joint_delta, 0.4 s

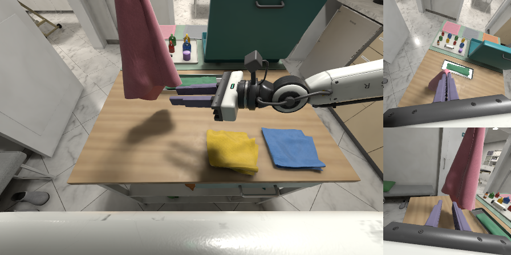R joints 113 43 -130 124 -68 -11 -19, 444 38 1033, 32 90 -31, 94 -33 0, 32. L joints 149 21 -107 82 -68 89 84, 507 114 1307, 57 7 -82, 41 -89 21, 3. Torso joints 351. Base. Head 0 55. Camera 142 0 1309, 57 0 -82, 0 -100 0

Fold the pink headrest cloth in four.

R499439517454542493499500 L500500500499500500500503 B500500500
